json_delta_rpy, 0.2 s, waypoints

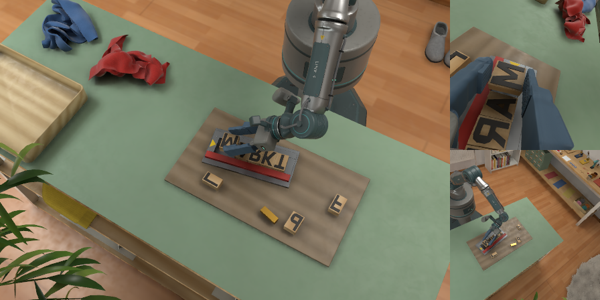R 622 -244 81, -10 -81 -58, -99 11 3, 50. Base. Camera 1297 -86 1221, -47 -13 -87, -20 98 -4

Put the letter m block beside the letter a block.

{"arm": {"position": {"x": -1.6, "y": -2.1, "z": -6.6}, "rotation": {"roll": -0.4, "pitch": 0.0, "yaw": -1.9}, "grip": 0.44}, "base": {"forward": 0.3, "left": 0.1, "turn_left": 0.0}}
